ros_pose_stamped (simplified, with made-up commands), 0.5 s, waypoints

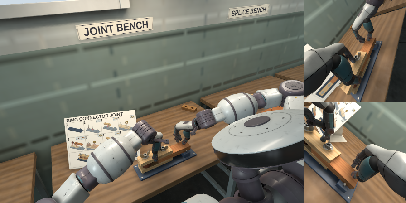R 646 -118 954, 11 3 -99, 96 26 11, 12, tips 21 42 153, 33 75 155, 9 75 155. L 598 70 988, 0 1 -100, -76 64 0, 37, tips 21 -19 153, 22 -97 154, 9 -55 93. Base. Camera -76 387 1702, 80 -37 -48, -45 -89 -7
right_pose: {position: {x: 0.6461, y: -0.1176, z: 0.9541}, orientation: {x: 0.607, y: 0.793, z: 0.045, w: 0.032}}
right_gripper: {position: 0.0124}
right_thumb: {thumb_x: 0.0210, thumb_y: 0.0422, thumb_z: 0.1526}
right_index: {index_x: 0.0335, index_y: 0.0750, index_z: 0.1549}
right_middle: {middle_x: 0.0088, middle_y: 0.0750, middle_z: 0.1548}
left_pose: {position: {x: 0.5982, y: 0.0703, z: 0.9876}, orientation: {x: -0.422, y: 0.907, z: 0.003, w: 0.001}}
left_gripper: {position: 0.0368}
left_thumb: {thumb_x: 0.0215, thumb_y: -0.0187, thumb_z: 0.1532}
left_index: {index_x: 0.0218, index_y: -0.0971, index_z: 0.1544}
left_middle: {middle_x: 0.0086, middle_y: -0.0547, middle_z: 0.0927}
base: {forward: 0.0000, left: 0.0000, turn_left: 0.000}

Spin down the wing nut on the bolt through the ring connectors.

right_pose: {position: {x: 0.6473, y: -0.1180, z: 0.9398}, orientation: {x: 0.608, y: 0.792, z: 0.046, w: 0.035}}
right_gripper: {position: 0.0244}
right_thumb: {thumb_x: 0.0250, thumb_y: 0.0302, thumb_z: 0.1559}
right_index: {index_x: 0.0333, index_y: 0.0752, index_z: 0.1551}
right_middle: {middle_x: 0.0088, middle_y: 0.0749, middle_z: 0.1549}
left_pose: {position: {x: 0.6023, y: 0.0702, z: 0.9856}, orientation: {x: -0.422, y: 0.907, z: 0.003, w: 0.000}}
left_gripper: {position: 0.0366}
left_thumb: {thumb_x: 0.0208, thumb_y: -0.0183, thumb_z: 0.1532}
left_index: {index_x: 0.0217, index_y: -0.0973, index_z: 0.1545}
left_middle: {middle_x: 0.0078, middle_y: -0.0547, middle_z: 0.0929}
base: {forward: 0.0001, left: -0.0002, turn_left: 0.000}
